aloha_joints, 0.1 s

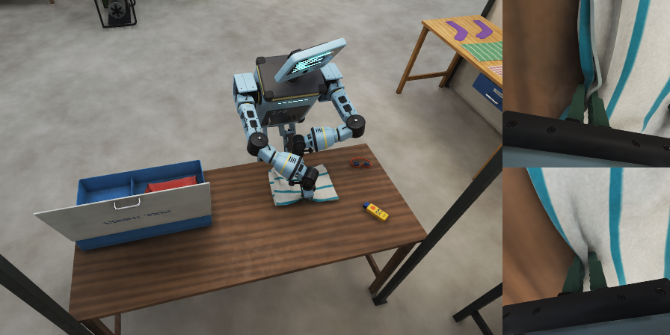R joints 108 7 -97 58 -88 81 -34, 578 -40 17, -11 1 -99, -99 9 11, 10. L joints 112 9 -107 108 -109 76 9, 395 -22 18, 14 -1 -99, 99 -9 14, 8. Torso joints 399. Base. Camera 1544 -614 1488, -63 18 -75, 24 97 3
[1.956, 0.150, -1.873, 1.882, -1.905, 1.326, 0.150, 0.07, 1.878, 0.116, -1.698, 1.007, -1.543, 1.417, -0.586, 0.09, 0.399, 0.000, 0.000, 0.000]

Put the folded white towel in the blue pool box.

[1.988, 0.153, -1.870, 1.898, -1.879, 1.327, 0.156, 0.04, 1.898, 0.127, -1.692, 1.034, -1.534, 1.436, -0.572, 0.05, 0.398, 0.000, 0.000, 0.000]
